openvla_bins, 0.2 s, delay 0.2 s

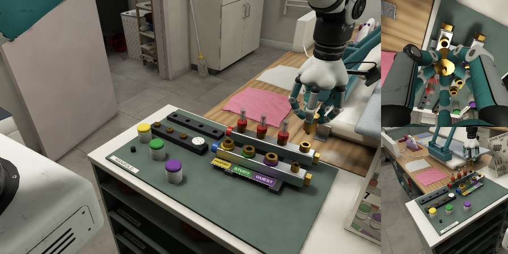R 298 -29 688, 3 83 56, -94 22 -27, 26, tips 0 -21 145, 20 -7 145, 13 17 146, -12 17 145, -20 -6 145. Base. Camera 538, -3 -83 -56

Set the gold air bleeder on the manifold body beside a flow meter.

129 138 135 128 128 128 19 128 128 128 128 128 128 128 128 128 128 128 128 128 128 128 128 128 128
